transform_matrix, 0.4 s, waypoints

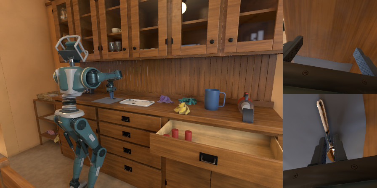R 505 29 209, 0 0 -100, 100 5 0, 16. L 426 300 304, 1 -1 -100, 100 4 1, 110. Base. Camera -770 -1289 599, 80 56 -20, 57 -82 -3
right matrix: -0.045 0.999 -0.001 0.505 0.999 0.045 -0.002 0.029 -0.002 -0.001 -1.000 0.209; gripper: 0.016
left matrix: -0.035 0.999 0.007 0.426 0.999 0.035 -0.008 0.300 -0.008 0.006 -1.000 0.304; gripper: 0.110
base: 0.000 0.000 0.000

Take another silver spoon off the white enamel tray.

right matrix: -0.046 0.999 0.004 0.505 0.999 0.046 -0.004 0.029 -0.004 0.004 -1.000 0.215
base: 0.000 -0.001 0.000
